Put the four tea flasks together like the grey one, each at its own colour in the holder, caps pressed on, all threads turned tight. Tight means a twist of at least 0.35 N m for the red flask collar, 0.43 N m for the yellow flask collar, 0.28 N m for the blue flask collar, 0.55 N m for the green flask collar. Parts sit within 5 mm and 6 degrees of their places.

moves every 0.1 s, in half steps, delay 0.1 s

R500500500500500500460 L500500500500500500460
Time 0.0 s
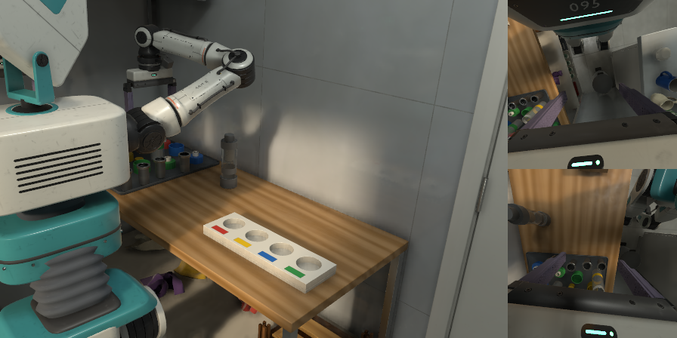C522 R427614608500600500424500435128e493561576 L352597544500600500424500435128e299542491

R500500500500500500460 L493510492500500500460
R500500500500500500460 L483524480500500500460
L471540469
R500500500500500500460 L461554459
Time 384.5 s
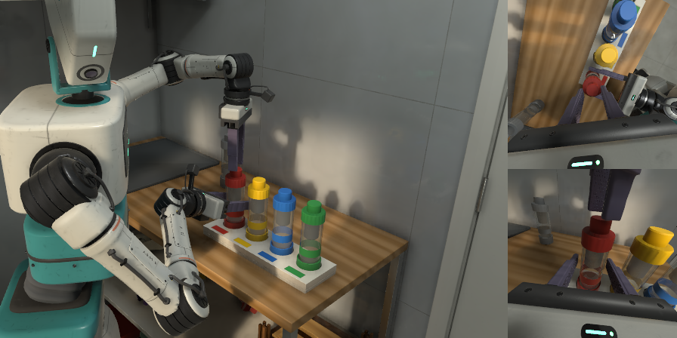C522 R497650556559531574578500438069e473646435 L493623552500600500475500403038e443569606

hold
hold
L500506500
L500512500
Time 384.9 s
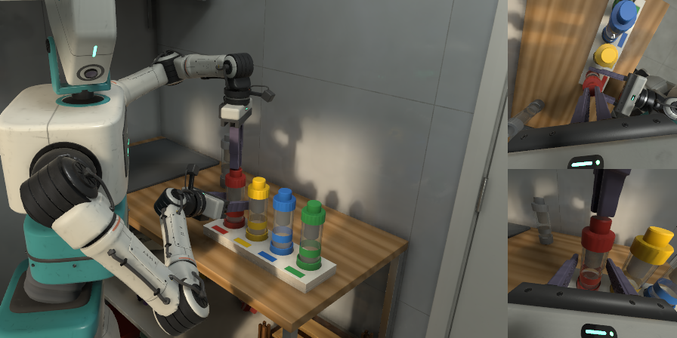C522 R497650556559531574578500438069e473646435 L493623552500600500475500403013e443569606

L500516500
L502516501
L500522500
L499528502
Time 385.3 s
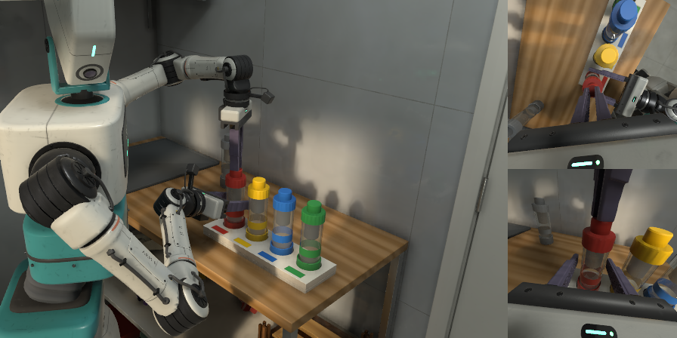C522 R497650556559531574578500438069e473646435 L493624552501600500475500403013e443569606

L499534502
L501538503
L501538503
hold
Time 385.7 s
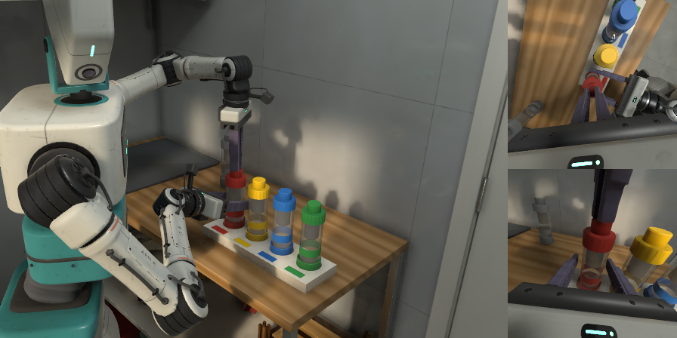C522 R496650556559531574578500438069e473646435 L493624552501600500475500403013e443570606

hold
hold
hold
R507502504
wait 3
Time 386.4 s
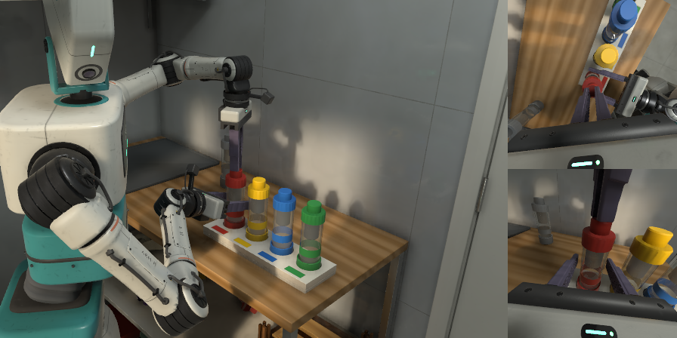C522 R497650556559531574578500438069e473646435 L493624552501600500475500403013e443570606

R494496490 L501520503
R484490475 L498502504
R475488466 L493476505
R469484461 L483450511500500500540
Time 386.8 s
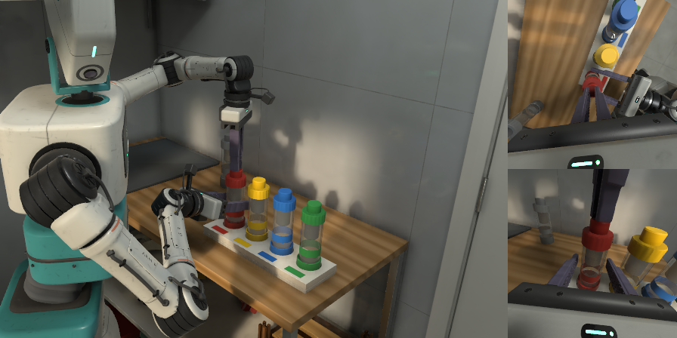C522 R495649554559531574578500438069e473646433 L493624552499600500475500403013e443570606

R465480454 L461434522501500498540
R467480451 L442434537500500500540e444476525
R480482444500502500500 L431450545500500500540
R500484436 L431470545500500500540
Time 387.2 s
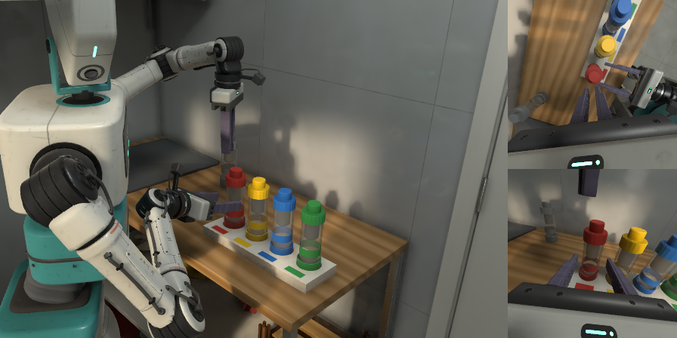C522 R488645544559531574578500438069e471648427 L486612557500600500475500403025e436565609

R523486435500504500500 L444496538499500502533
R541488436 L460516529501500503500
R548490435500504500500 L477526517
R548490435500506500500 L490526506
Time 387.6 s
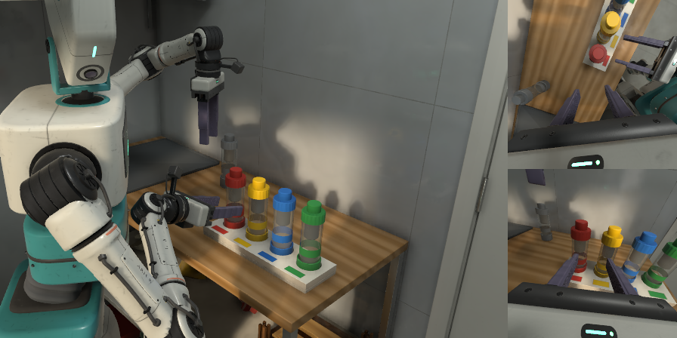C522 R492642530561532573577500436069e474646414 L473609565500600500475500403072e423568615

R548490435500506500500 L497518501
R548490435501504498500
R548492435501504498500
R548490435500506500500
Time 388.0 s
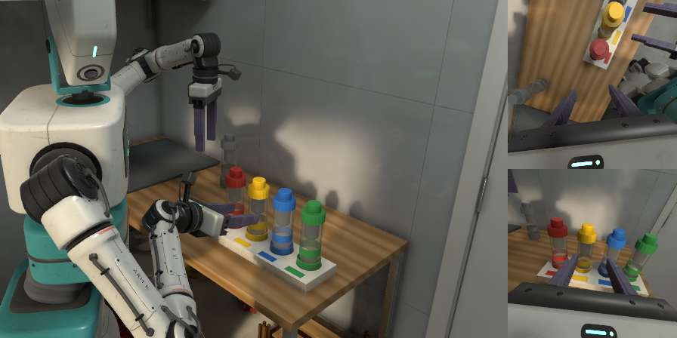C522 R502639515563531571575500434069e476639397 L472613566500600500475500403080e421570615

R544490438500506500500
R543492439
R542492443500504500500
R540492446500504500500
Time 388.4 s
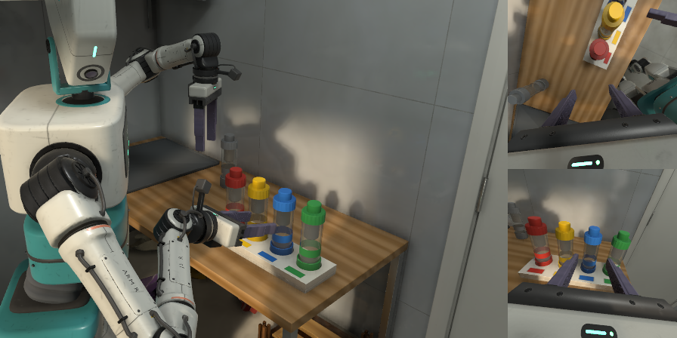C522 R512637502565531569573500431069e475629381 L472613566500600500475500403080e421569615

R535492451500504500500
R532494456500504500500
R530494461
R524496467500502500500
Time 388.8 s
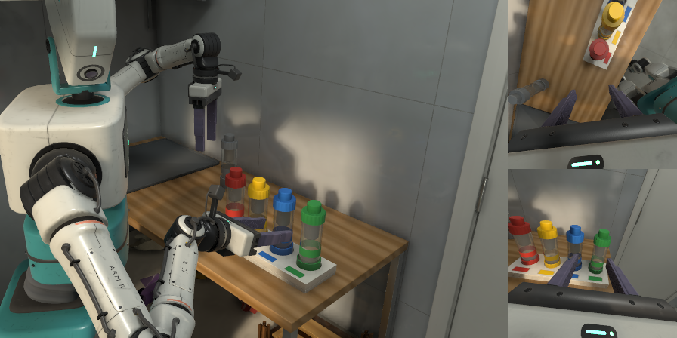C522 R520635491567531567571500429069e471619370 L472613566500600500475500403080e421569615

R515498481
hold
hold
hold
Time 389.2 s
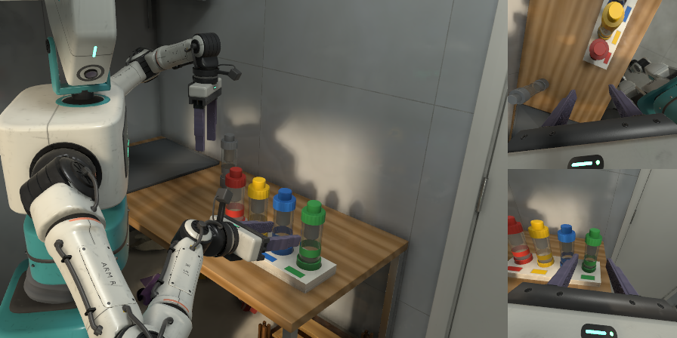C522 R523635486568531567570500429069e469615366 L472613566500600500475500403080e421569615

hold
R498500499
R496500498
R496500498
hold
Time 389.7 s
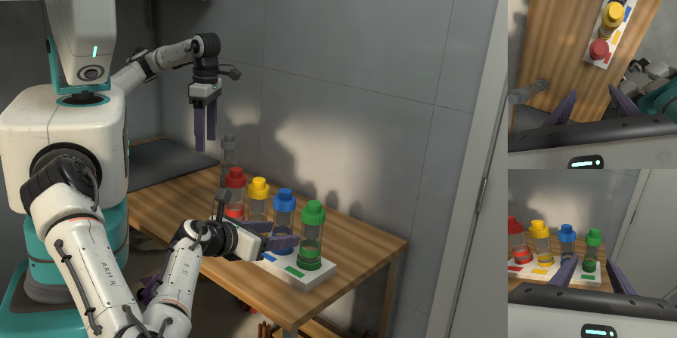C522 R523635486568531567570500429069e469615366 L472613566500600500475500403080e421569615

hold
hold
hold
hold
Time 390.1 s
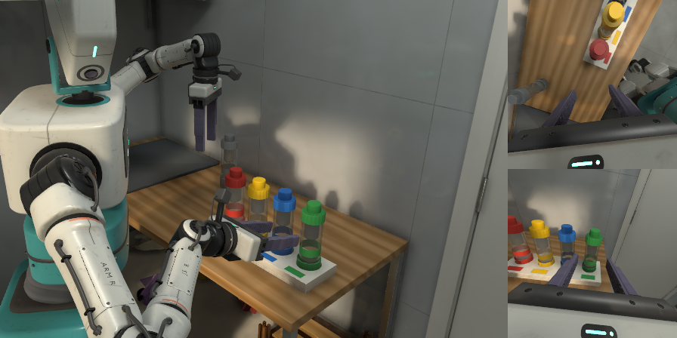C522 R523635486568531567570500429069e469615366 L472613566500600500475500403080e421569615

hold
hold
hold
hold
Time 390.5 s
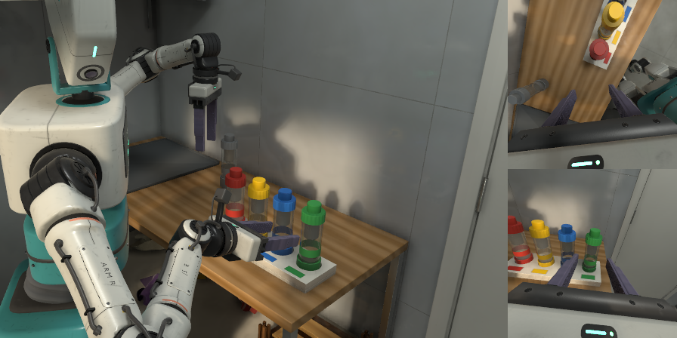C522 R523635486568531567570500429069e469615366 L472613566500600500475500403080e421569615

done
